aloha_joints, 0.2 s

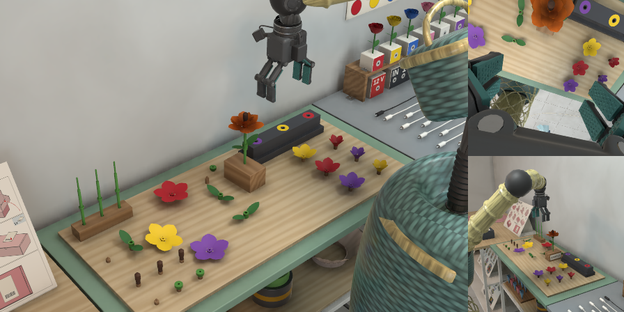R joints 151 41 48 114 -49 -80 52, 609 -185 326, 0 0 -100, 0 -100 0, 112. Torso joints 547. Base. Camera -335 905 1126, 59 -58 -57, -70 -72 0
[2.632, 0.715, 0.830, 1.983, -0.861, -1.390, 0.904, 1.00, 0.547, 0.000, 0.000, 0.000]

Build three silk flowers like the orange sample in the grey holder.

[2.608, 0.669, 0.838, 1.953, -0.848, -1.372, 0.908, 0.64, 0.547, 0.000, 0.000, 0.000]
